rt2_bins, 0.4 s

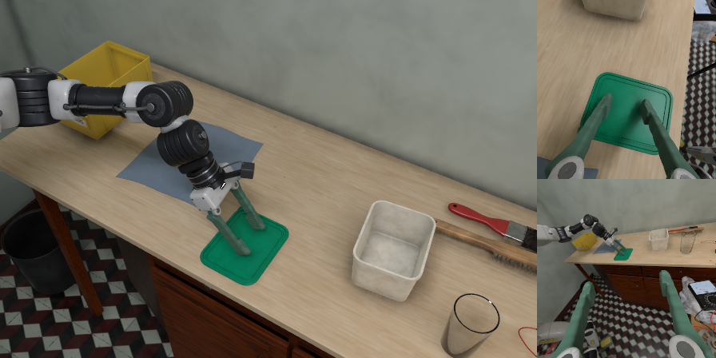R 518 -241 272, 29 88 -38, 93 -36 -12, 124. L 667 309 23, 42 -33 -85, -62 -79 0, 56. Camera 539 -327 874, 18 67 -72, 97 -24 1

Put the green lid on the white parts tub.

0 128 128 128 128 128 128 0 112 114 127 128 130 175 141
